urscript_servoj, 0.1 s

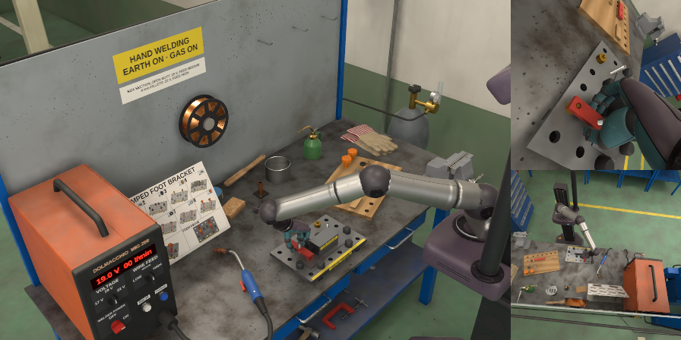R joints -49 73 -15 43 -8 92 127, 522 339 50, -15 2 -99, 4 -100 -2, 28, tips 15 25 124, 23 68 125, 7 68 125, -10 42 57, -22 41 51. Torso joints 746. Base. Camera -436 1335 1332, 63 -54 -57, -67 -74 -5
servoj([-0.8562, 1.2826, -0.2687, 0.7574, -0.1352, 1.6128, 2.2195])
rq_move(180)
set_thumb([0.015, 0.025, 0.124])
set_index([0.023, 0.068, 0.125])
set_middle([0.007, 0.068, 0.125])
set_ring([-0.010, 0.042, 0.057])
set_little([-0.022, 0.041, 0.051])
set_torso([0.746])
set_base([0.000, 0.000, 0.0000])

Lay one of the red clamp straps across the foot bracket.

servoj([-0.8571, 1.2656, -0.2706, 0.7595, -0.1367, 1.6268, 2.2138])
rq_move(177)
set_thumb([0.015, 0.024, 0.124])
set_middle([0.007, 0.069, 0.125])
set_ring([-0.010, 0.042, 0.058])
set_little([-0.021, 0.041, 0.051])
set_base([0.000, 0.000, -0.0001])
